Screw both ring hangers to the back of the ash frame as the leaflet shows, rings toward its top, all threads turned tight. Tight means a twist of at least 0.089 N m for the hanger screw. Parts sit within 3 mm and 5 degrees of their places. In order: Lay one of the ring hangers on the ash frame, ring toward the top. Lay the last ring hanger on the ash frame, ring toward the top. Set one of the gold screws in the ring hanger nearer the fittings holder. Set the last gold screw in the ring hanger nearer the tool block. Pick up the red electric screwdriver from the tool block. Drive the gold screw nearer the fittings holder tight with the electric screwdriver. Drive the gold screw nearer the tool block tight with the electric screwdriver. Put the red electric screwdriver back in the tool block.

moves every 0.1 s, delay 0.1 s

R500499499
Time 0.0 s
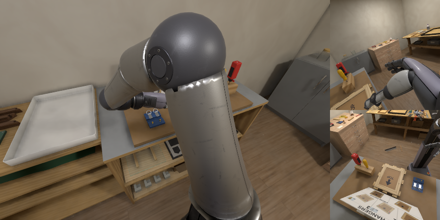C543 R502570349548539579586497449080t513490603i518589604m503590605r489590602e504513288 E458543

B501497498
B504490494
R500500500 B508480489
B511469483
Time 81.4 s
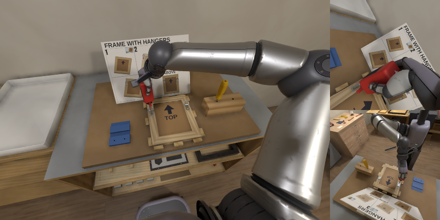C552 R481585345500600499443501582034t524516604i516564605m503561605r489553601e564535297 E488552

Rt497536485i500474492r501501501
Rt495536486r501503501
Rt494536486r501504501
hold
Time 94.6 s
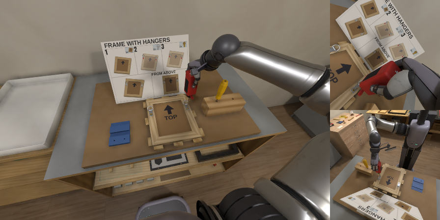C552 R525586356498600497456502590035t521515604i516563606m502562604r490556601e589547282 E488552

R498496497500480500500t504538485m500486496
R499496497501484500500t501537485i500475492
R499497497501489500500t498536486
Rt495536486r501503501
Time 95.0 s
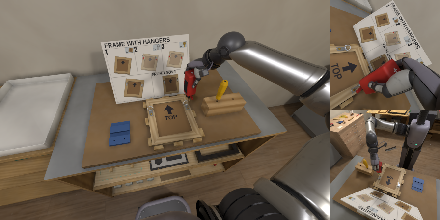C552 R525585355499600497439501580032t526517604i515564606m501561604r490552601e589548282 E488552

Rt493535486r501505502
Rt491535486m502488496r502506502
R499498499499500500500
Rt490536485
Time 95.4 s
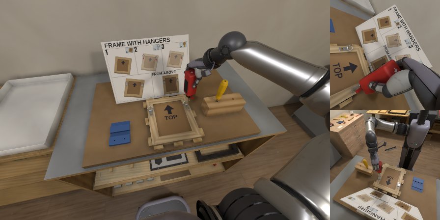C552 R525585355499600498438501578033t524517604i515564606m502561605r489553601e589548283 E488552

hold
Rt491536485r502502500
R499496498m501485494r503498500
R499492498r503495499
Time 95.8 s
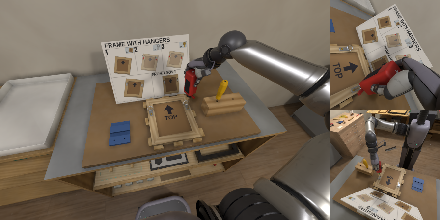C552 R525585355499600497438502578035t515516604i515564606m502563605r489557602e589548283 E488552

R499483498
R499475499t498537486i501476493r503496499
R504467497500502500500
R510461495500504500500e501495495
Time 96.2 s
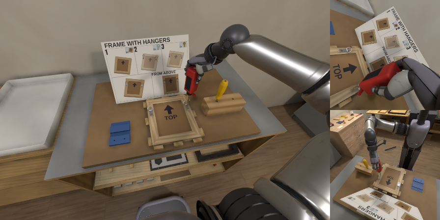C552 R526579355499600497438502579036t513515604i516563605m502563605r489557603e589546283 E488552

R525466489500510500500
R540476483499515500500t499538485i500478493
R552487479499520500500
R557493477499522500500
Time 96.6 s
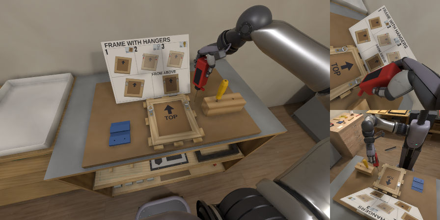C552 R537570351498600497450502587036t511514604i516562605m502563605r489558603e594548277 E488552

R559496479499522500500
R560497482499522500500r503493498
R561497492499520500500
R562497503499518500500
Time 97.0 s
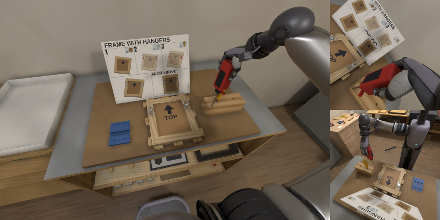C552 R556569346496600497472502596036t509514604i516562605m502563605r489558603e600558268 E488552

R558498518499513499500
R553499531499508499500t504538486i500479494
R544500536
R535500536
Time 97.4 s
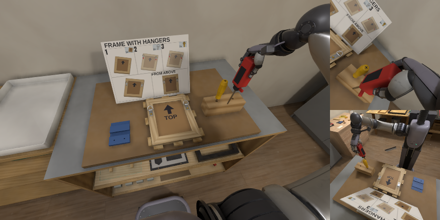C552 R574569354496600496484504599036t510514604i517562605m503563605r489558603e600557269 E488552

R525502528
R516504519
R508503510
Rt504539485
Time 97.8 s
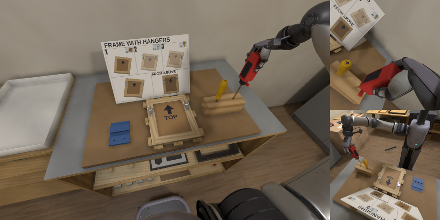C552 R581571361496600495484504599036t510514604i517562605m503563605r489558603e597554272 E488552

hold
hold
R498499499502500499500
R498501499503500498500
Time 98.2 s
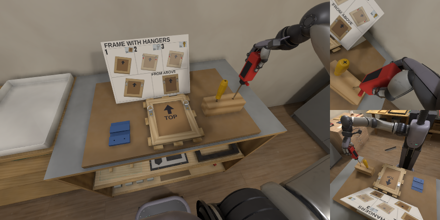C552 R582571362497600496484503599036t511514604i517562605m503563605r489557603e597554272 E488552

R498505498504500498500
R497510498504500498500
R497517498503500498500
R498523499
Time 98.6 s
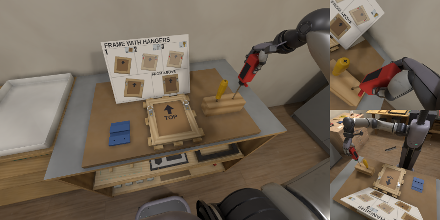C552 R581574362499600500484500599036t511514604i517562605m503563605r489557603e599557270 E488552

R498528499
R499530499
R500536499
R502541501t506539485i500479493m501487497r501494498
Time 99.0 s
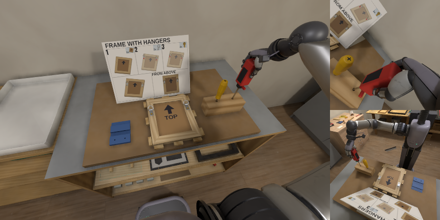C552 R581580362500600502484498599036t510513604i517561605m503563604r489557602e601560271 E488552

R503535505
R499513501r501496499
hold
hold
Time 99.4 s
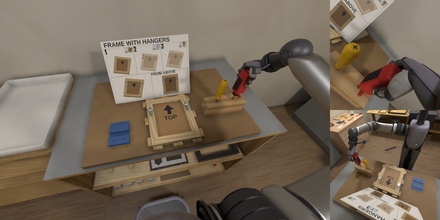C552 R581589362499600501484499599036t512513604i519561605m504563605r489556602e601563268 E488552

hold
hold
hold
hold
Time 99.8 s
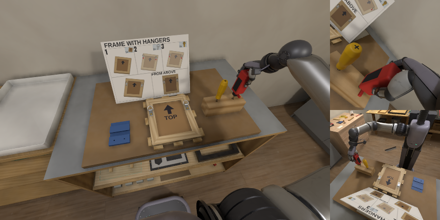C552 R581590362499600501484499599036t512513604i519561605m504563605r489556602e601563268 E488552

hold
R499499499t501521495i499489497m500493498r500498499
Rt500499500i500499500m500499500r500499500
Rt500499500i500501500m500501500r500502500
Rt500498500i500503500m500503500r500503500
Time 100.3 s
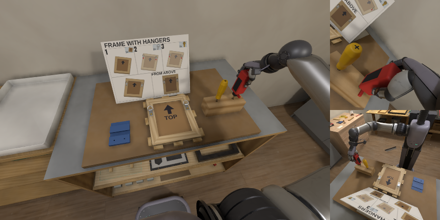C552 R581590362499600501484499599039t512511604i519562605m504563605r489557602e601563268 E488552

Rt500498500i500504500m500504500r500505500
Rt500493500i500508500m500508500r500510500
Rt501488500i499515500m500515500r501520500
Ri499513500m500512500r501518500
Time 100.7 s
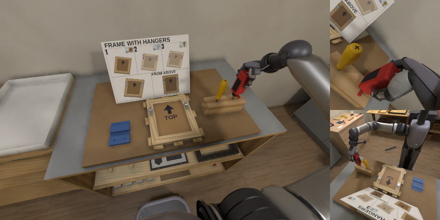C552 R581590362499600501484499599051t512506604i519569606m504570605r489565603e601563268 E488552

hold
Rt500498500
R499497499
R499494499t500501500
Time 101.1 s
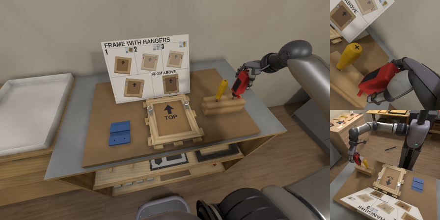C552 R581590362499600501484499599069t512498604i518579605m504580605r490580602e601563268 E488552

R499487499
R498479500
R498469500
R498459499
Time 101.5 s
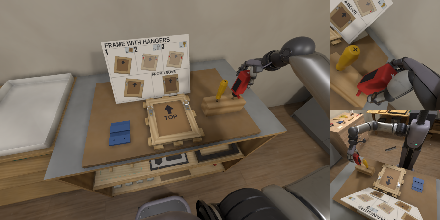C552 R581585362499600501484499599068t512499604i518580605m504580605r490580602e600561269 E488552

R499455494504500498500
R498456485509500496500
R497464476515500493500
R496474471518500492500
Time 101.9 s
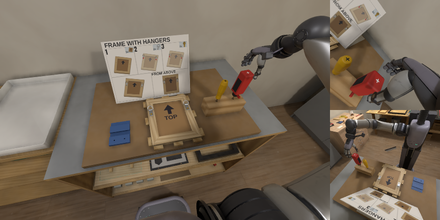C552 R581572359502600506484494599068t512499604i518580605m504580605r490580602e601561267 E488552

R496483468520500491500e511541475
R496487468520500491500e508542473
R497490470519500491500
R497492473517501492500
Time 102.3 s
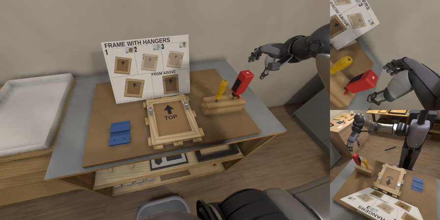C552 R580566350511595528482474595068t512499604i518580605m504580605r490580602e604574259 E488552

R497493478514500494500
R497495484510500496500
R498497490506500497500
hold
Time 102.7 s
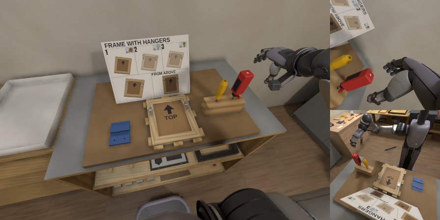C552 R580564344518589543480461590068t512499604i518580605m504580605r490580602e604582254 E488552

hold
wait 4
R498500501
hold
hold
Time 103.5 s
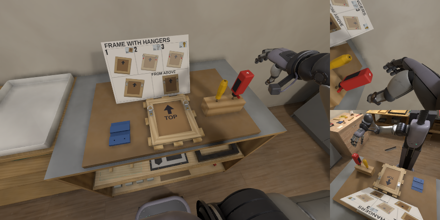C552 R580564343519588544480460589068t512499604i518580605m504580605r490580602e604582254 E488552

R499499501
hold
hold
hold
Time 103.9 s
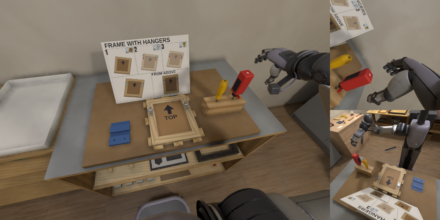C552 R580564344519588544480460589068t512499604i518580605m504580605r490580602e604582254 E488552

hold
hold
hold
hold
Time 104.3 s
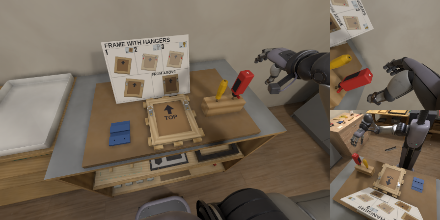C552 R580564344519588544480460589068t512499604i518580605m504580605r490580602e604582254 E488552

done
